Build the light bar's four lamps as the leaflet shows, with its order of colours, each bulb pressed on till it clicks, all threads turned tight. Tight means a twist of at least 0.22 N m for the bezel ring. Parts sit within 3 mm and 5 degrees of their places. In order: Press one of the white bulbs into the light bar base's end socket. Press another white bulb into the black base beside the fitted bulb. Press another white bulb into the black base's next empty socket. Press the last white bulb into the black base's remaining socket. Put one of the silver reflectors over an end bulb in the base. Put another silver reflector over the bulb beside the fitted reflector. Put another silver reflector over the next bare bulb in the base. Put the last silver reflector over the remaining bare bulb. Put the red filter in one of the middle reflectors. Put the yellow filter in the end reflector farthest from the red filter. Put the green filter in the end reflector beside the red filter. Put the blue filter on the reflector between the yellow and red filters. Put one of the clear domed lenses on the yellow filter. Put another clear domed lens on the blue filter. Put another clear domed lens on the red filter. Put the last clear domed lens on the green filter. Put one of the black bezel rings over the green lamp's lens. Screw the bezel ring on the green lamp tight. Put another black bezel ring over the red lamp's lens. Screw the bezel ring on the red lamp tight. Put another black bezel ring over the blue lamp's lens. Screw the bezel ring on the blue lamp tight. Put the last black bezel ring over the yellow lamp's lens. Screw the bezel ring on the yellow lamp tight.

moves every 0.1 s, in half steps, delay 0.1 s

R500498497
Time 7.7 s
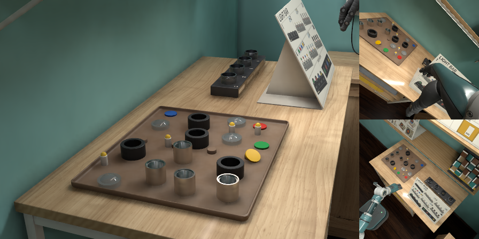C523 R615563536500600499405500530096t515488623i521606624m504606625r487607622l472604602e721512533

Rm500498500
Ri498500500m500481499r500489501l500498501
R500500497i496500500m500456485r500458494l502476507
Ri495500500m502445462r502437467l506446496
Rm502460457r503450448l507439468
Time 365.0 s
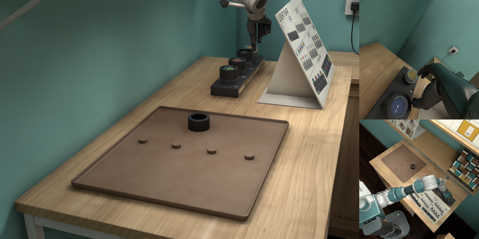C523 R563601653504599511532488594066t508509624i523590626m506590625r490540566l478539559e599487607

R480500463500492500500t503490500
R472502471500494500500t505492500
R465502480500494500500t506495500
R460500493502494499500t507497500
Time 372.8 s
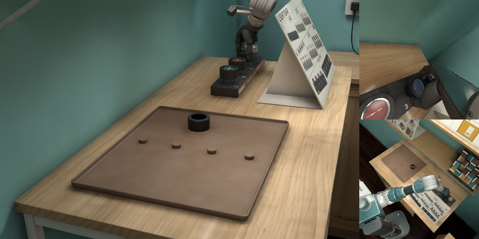C523 R554607644500600500474500597053t515512624i524580625m506579625r490540564l479540557e600486608

R503498501500574500500r500500497l500500498e469526494
R504498498502558499500t501511499r500500497l501501498
R503498497500524500500i499496500m500495499r500500497l501501498
hold
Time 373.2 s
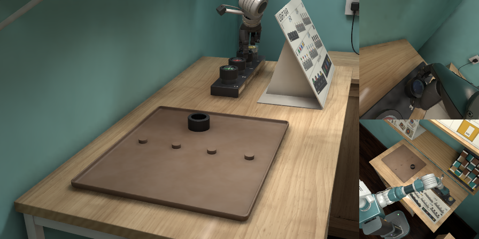C523 R554607644500600500510500599052t514511624i524579625m506578625r490540560l479540554e596489607

Rr500501497l500500498
hold
hold
R502498499502544499500t501516498i499493499m500492498r499501499l500501499
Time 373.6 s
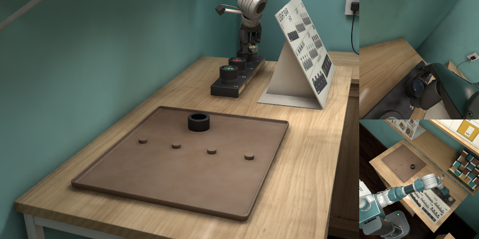C523 R554607644500600500511500599052t515511624i524579625m506579625r491541557l479540552e596489607

R504498498500582500500t502520498i499491499m500490498r499502499
R503498497499566498500t502522498i499490499
R503498497499528498500t502521497m499490498
R504498498500506500500t502521497
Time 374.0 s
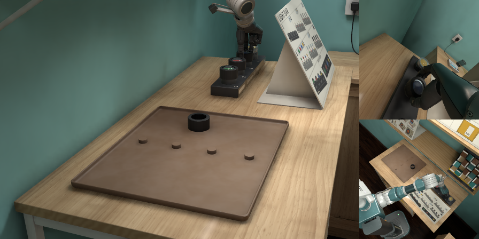C523 R554607644500600500548500588051t515512624i524578625m507578625r490542556l478542551e593494607

R504498498
R504498498500508500500
R504498498500544500500
R504498498500578500500
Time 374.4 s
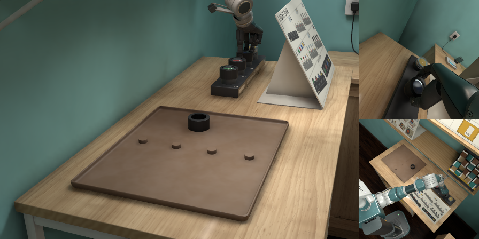C523 R554607644500600500553500585051t516512624i524578625m506578625r490542556l478542551e592496607

R504498498500564500500
hold
hold
R504498498
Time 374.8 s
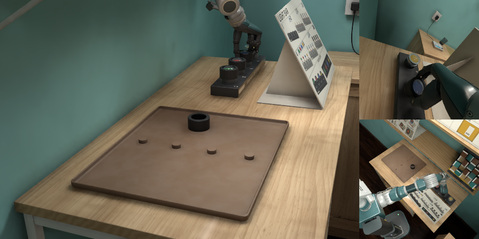C523 R554607644500600500579500561051t515511624i524578625m506578625r490542556l478542551e590500607

Rt500516498i499493499m500493498
Rt500505500i500498500m500498500
Rt500499500i500501500m500501500
Rt500499500
Rt500499500i500502500m500502500
Rt500499500i500503500m500503500
Rt500496500i500507500m500508500r500499501l500499501
Rt499492500i500510500m500511500r500497503l500499504
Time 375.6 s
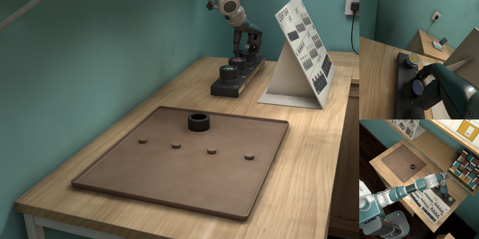C523 R554607644500600500579500562058t516508625i524581626m506581626r490542556l478541551e590500607

Rt499494500r500499506l500499503
Rt499498500r500499505l501499506
R501500497500498500500t500501500
R498500496500486500500r500500502l501499504
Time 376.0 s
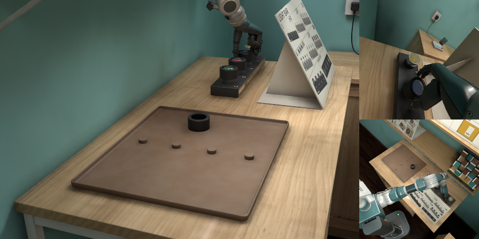C523 R554607644500600500579500562073t515502625i524590626m506591626r490540562l479540557e590500607

R498498496500466500500t500501500r500500502
R499496498502440499500r500500502
R499498498503418501500r500500502e520468500
R499498498501408502500
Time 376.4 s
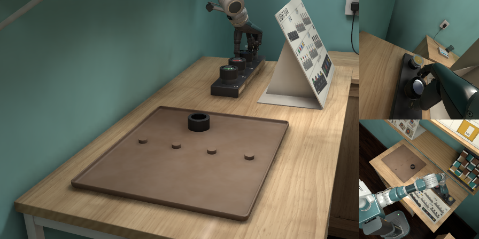C523 R554607644501600500556499583073t515503625i524590626m506591626r490540565l479539559e593494607

R499498498500406500500m501500500
R499498498500404500500
R500500496500410500500
R502500495500444500500
